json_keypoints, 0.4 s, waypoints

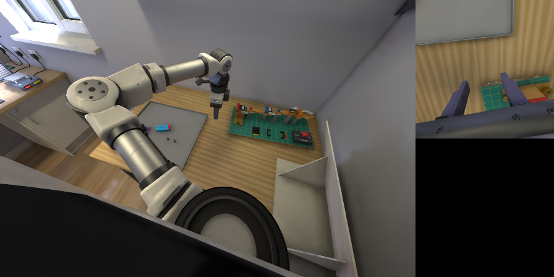R 706 131 125, 1 -1 -100, 99 12 1, 56. Base. Head 18 54. Camera 239 23 571, 56 18 -81, 31 -95 0
{"arm": {"points": [704.8, 132.1, 245.0, 668.1, 126.5, 124.7, 743.8, 135.9, 125.3]}, "base": [0.0, 0.0, 0.000], "head": [0.319, 0.943]}

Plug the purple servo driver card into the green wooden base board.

{"arm": {"points": [652.7, 271.2, 222.7, 615.1, 265.2, 102.7, 690.6, 276.0, 102.7]}}
